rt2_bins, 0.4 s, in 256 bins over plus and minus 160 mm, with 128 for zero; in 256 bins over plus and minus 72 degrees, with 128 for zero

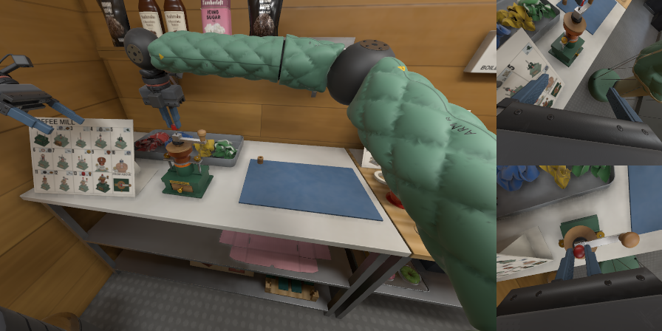R 617 392 278, 17 1 -99, 5 -100 0, 20. L 470 634 312, 19 -67 -72, -89 -42 15, 110. Camera 144 28 488, 80 17 -58, 22 -98 1

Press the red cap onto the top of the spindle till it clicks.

0 127 129 125 128 128 128 232 128 128 128 128 128 128 0
